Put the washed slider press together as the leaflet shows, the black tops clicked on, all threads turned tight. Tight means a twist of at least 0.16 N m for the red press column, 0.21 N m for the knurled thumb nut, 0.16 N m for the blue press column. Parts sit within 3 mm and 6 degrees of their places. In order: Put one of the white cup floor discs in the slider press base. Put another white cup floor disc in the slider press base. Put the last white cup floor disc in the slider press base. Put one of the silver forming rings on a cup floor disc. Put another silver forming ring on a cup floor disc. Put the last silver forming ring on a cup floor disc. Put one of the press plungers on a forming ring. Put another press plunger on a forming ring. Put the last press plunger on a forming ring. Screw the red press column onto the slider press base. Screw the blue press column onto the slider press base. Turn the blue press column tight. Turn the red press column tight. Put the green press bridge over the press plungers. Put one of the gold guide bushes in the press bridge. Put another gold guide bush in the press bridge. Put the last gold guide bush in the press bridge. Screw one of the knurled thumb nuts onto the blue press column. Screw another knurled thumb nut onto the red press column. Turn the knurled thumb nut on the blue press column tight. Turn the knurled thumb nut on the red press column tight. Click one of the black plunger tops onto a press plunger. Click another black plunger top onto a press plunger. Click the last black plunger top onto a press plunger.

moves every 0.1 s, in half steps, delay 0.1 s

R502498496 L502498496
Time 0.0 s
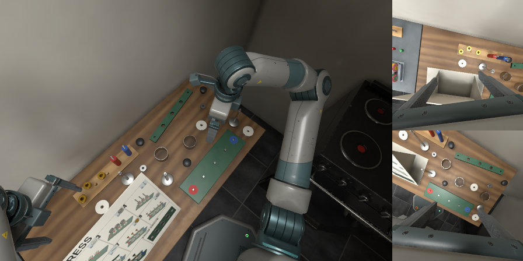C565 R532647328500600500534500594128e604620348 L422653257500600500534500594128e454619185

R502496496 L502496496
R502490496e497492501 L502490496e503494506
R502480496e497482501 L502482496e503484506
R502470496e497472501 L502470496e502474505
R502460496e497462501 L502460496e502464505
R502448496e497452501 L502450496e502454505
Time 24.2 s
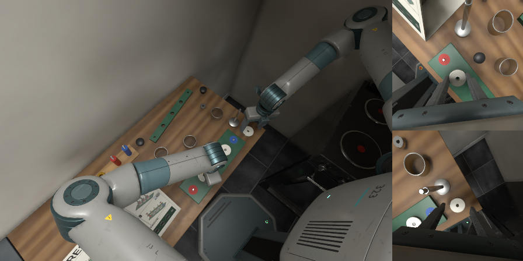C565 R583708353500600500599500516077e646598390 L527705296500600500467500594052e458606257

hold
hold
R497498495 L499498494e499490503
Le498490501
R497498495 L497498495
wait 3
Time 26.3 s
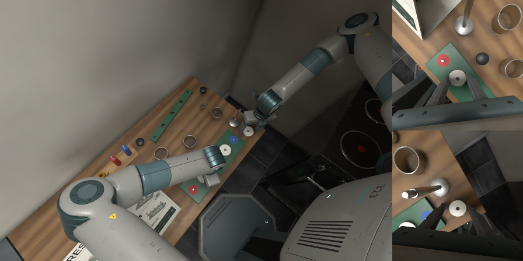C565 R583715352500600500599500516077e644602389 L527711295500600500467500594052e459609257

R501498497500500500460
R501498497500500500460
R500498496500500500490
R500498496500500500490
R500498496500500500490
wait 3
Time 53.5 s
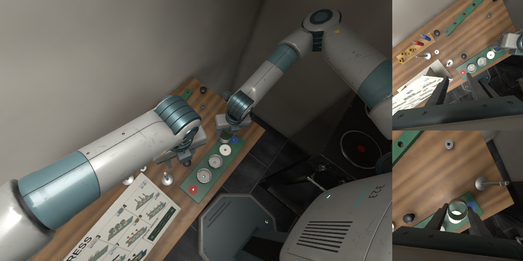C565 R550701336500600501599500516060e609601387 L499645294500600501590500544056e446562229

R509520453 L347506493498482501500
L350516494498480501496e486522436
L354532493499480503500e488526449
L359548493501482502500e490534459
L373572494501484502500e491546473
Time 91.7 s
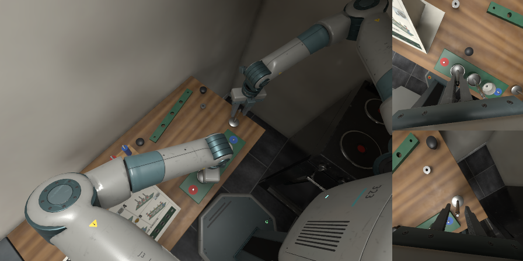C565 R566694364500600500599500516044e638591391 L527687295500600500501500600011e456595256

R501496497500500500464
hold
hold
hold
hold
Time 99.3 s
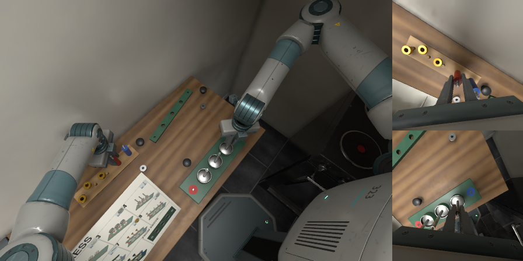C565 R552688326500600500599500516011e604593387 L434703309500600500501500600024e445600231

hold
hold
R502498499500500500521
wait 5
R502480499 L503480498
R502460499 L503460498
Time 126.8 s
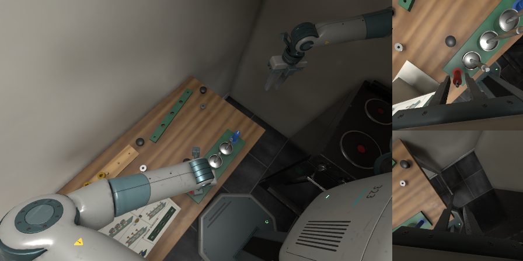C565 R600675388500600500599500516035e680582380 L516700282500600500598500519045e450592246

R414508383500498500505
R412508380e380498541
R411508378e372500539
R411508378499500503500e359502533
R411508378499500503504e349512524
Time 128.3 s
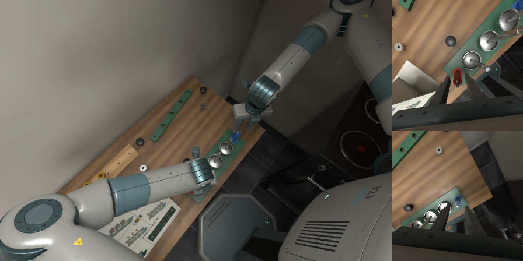C565 R563683340500600500599500516044e624587391 L516700282500600500598500519045e450592246

hold
hold
hold
R503500498
hold
hold
R502498499
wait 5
R499514498
R499532498
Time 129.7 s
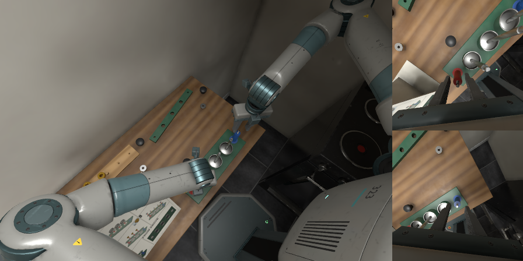C565 R563683340500600500599500516044e625588391 L516700282500600500598500519045e450592246

R499562498
R501582497
R502584499
R501568497
R501542497
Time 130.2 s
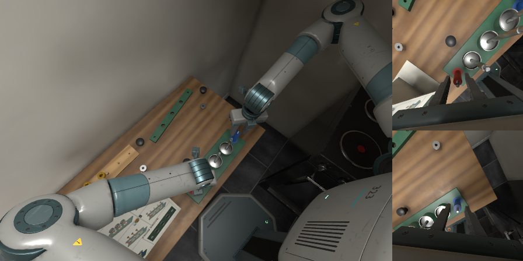C565 R563694340500600500599500516044e623595391 L516700282500600500598500519045e450592246

R501520497
hold
hold
hold
R502498499500486500491e490490499 L501500497500458500490
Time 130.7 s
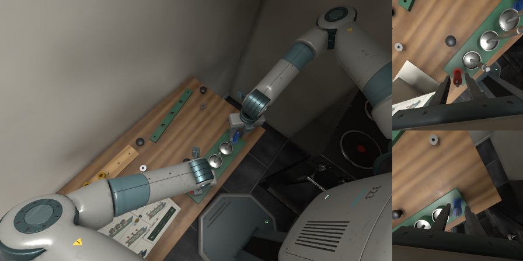C565 R563700340500600500599500516044e623599390 L516700282500600500598500519045e450592246

R501498497500470500500 L501500497500414500500
R501498497500458500500 L501500497500376500500
R501498497500452500500 L499498498500362500500e493556465
R499498498500452500500 L499498498500358500500
R502498499500450500500 L499498498500356500500
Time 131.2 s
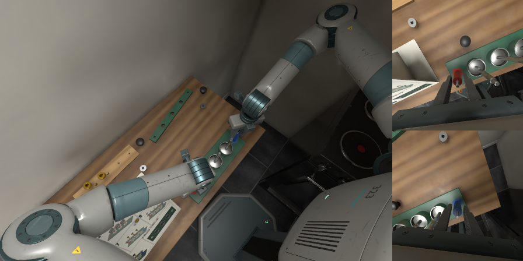C565 R563700340500600500594500534035e622597390 L516700282500600500576500565035e449599242

R501498497500452500500 L501500497500354500500e498554466
R501498497500450500500 L501500497501354502500
R501498497500452500500 L501500497501354502500
R502498499500450500500 L501500497500356500500
R501498497500452500500e486482499 L501498497500356500500e505554469
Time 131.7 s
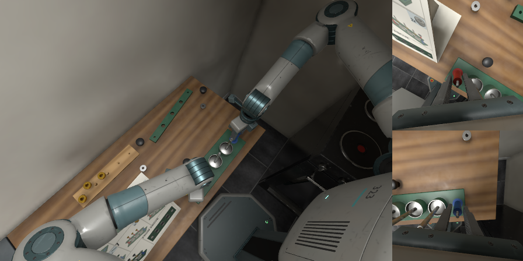C565 R563700340500600500578500563035e620594390 L516700282500600500489500599035e449609236

R501498497500450500500 L501498497500356500500
R501498497500452500500 L501498497501356502500
R502498499500452500500 L501500497501356502500e511552475
R502498499500452500500 L502500499501354502500
R501500497500450500500e496496500 L502500499500354500500
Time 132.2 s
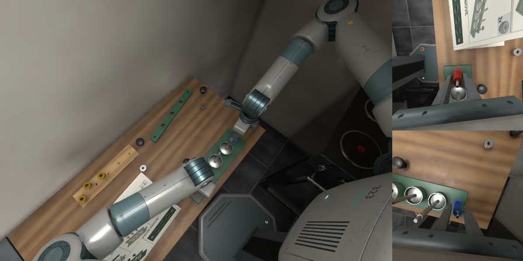C565 R563700340500600500553500585035e618591390 L516700282500600500412500547035e450620230

R501498497500450500500e503506501 L502498499500354500500
R501498497500450500500 L501498497500356500500
R502498499500452500500 L501500497501356502500e516552476
R502498499501452502500 L501500497501356502500
R501498497501452502500 L501500497501356502500
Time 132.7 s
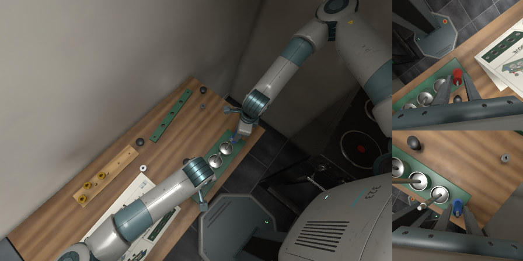C565 R563700340500600500523500597035e618591390 L516700282501600500411500454035e453631225

R501498497501450502500e496502498 L502498499500354500500
R501498497500450500500e504510500 L502498499500354500500
R502500499500454500500 L502498499500362500500
R502500499500466500500 L501500497500398500500
hold
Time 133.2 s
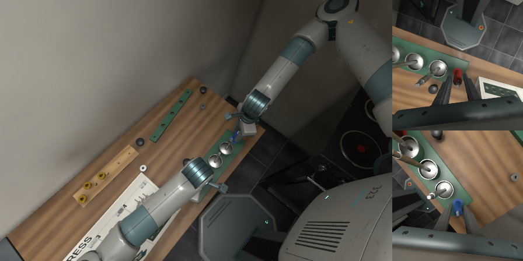C565 R563700340500600500490500599035e618591390 L516700282501600500488500401035e458641220

hold
R501498497500498500465 L501498497498492501465
hold
L502498499
hold
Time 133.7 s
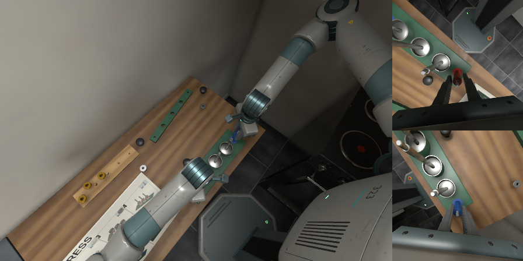C565 R563700340500600500481500598024e618591390 L516700282500600500514500401035e460644219

hold
hold
R501498497500506500500 L501500497503508501500
R501498497500542500500 L501500497502546499500e485476506
R501498497500586500500 L501500497500592500500
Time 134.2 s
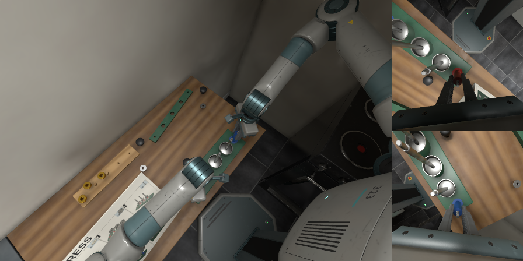C565 R563700340500600500482500598024e618591390 L516700282500600499513499401024e460644219

R502498499500620500500 L501500497500628500500
R502498499500636500500 L501500497500646500500
R502498499500642500500 L501500497500652500500e470438525
R502498499500644500500 L501500497500654500500
R502498499500646500500e518538494 L501500497500656500500
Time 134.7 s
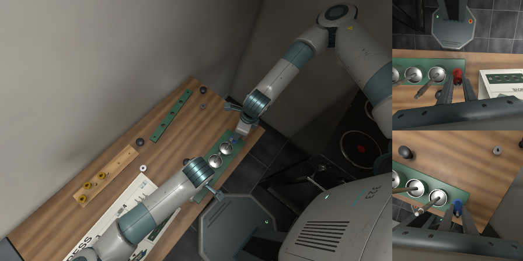C565 R563700340499600500550500587024e622598390 L516700282500600500441500419024e455636223

R502498499500646500500 L501500497500656500500
R502498499500646500500 L501500497500656500500
R502498499500644500500 L501500497500654500500e484442528
R502498499500644500500 L501500497500654500500
R502498499500644500500e517534493 L501500497500654500500
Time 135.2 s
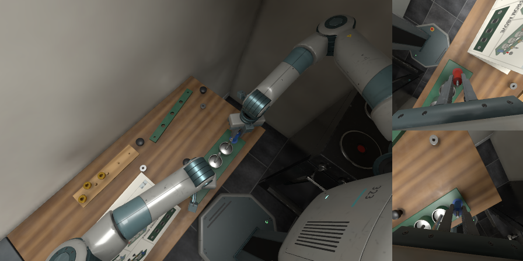C565 R563700340500600500600500507024e627606389 L516700282500600500400500510024e451624228

R502498499500646500500 L501500497500656500500
R502498499500646500500 L501500497500656500500e490440529
R502498499500646500500 L501500497500656500500
R502498499500644500500e515534491 L499500498500654500500e494436534
R502498499500644500500 L499500498500654500500
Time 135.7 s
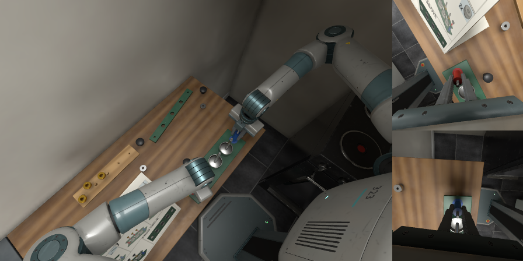C565 R563700340500600500562500422024e630613387 L516700282500600500458500591024e449613234

R502498499500644500500 L499500498500654500500
R502498499500646500500e514534489 L499500498500656500500e501438537
R502498499500646500500 L499500498500656500500
R501498497500646500500 L499500498500656500500
R501498497500644500500 L499500498500654500500e510436541
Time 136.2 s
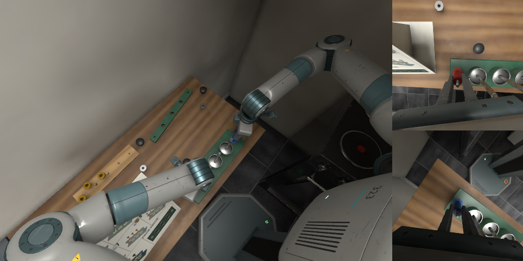C565 R563700340500600500470500404024e633620385 L516700282500600500557500582024e449601240

R501498497500644500500 L499500498500654500500
R501498497500644500500e512534486 L499500498500654500500
R501498497500646500500 L499500498500656500500e520430549
R501498497500646500500 L501500497500656500500
R501498497500646500500 L501500497500656500500
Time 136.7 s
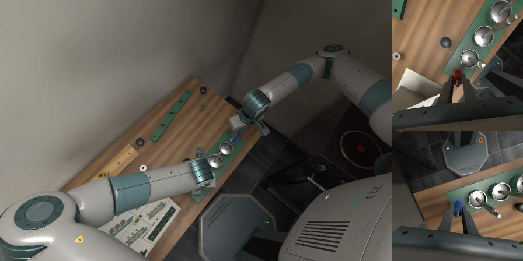C565 R563700340500600500405500470024e636628382 L516700282500600500600500493024e451589248

R501498497500638500500e510534482 L501500497500648500500e532432553
R501498497500602500500 L501500497500610500500
hold
hold
R501498497500508500500
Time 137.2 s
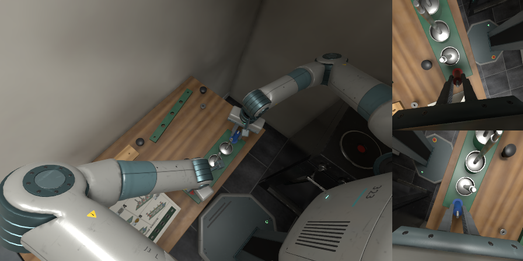C565 R563700340500600500412500548024e638634379 L516700282500600500560500420024e456578257

hold
hold
R501498497500500500511 L501500497500500500511
hold
hold
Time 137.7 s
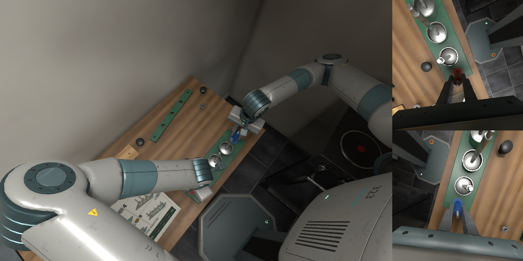C565 R563700340500600500414500551029e638634379 L516700282500600500557500418026e456577258

hold
R499498498500492500500 L502498499500494500500
R501498497500456500500 L502498499500456500500
R501498497500412500500 L502498499500412500500e472558456
R501498497500376500500 L499498498500376500500e464586435
R499498498500358500500 L498498497501358502500
